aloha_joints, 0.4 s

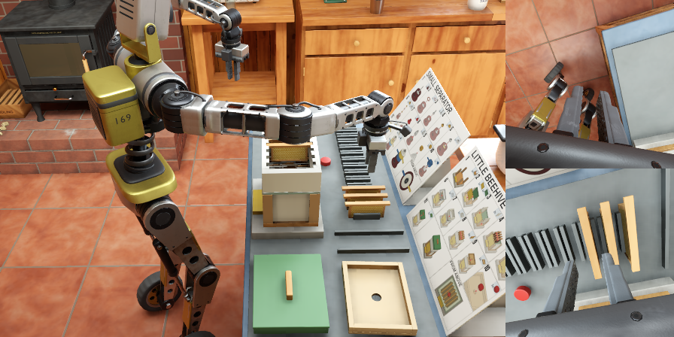R joints 90 48 -101 55 -84 82 37, 549 -419 966, -1 0 -100, -51 -86 0, 30. L joints 116 42 -112 112 -74 79 95, 401 160 1053, 0 0 -100, 50 -86 0, 18. Torso joints 464. Base. Camera -315 -1277 1877, 38 69 -61, 87 -50 -4
[2.019, 0.738, -1.962, 1.962, -1.292, 1.379, 1.659, 0.16, 1.575, 0.836, -1.756, 0.952, -1.461, 1.430, 0.646, 0.27, 0.464, 0.000, 0.000, 0.000]

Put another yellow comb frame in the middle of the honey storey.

[2.019, 0.738, -1.962, 1.962, -1.292, 1.379, 1.658, 0.16, 1.449, 0.762, -1.751, 0.810, -1.456, 1.317, 0.579, 0.27, 0.464, 0.000, 0.000, 0.000]
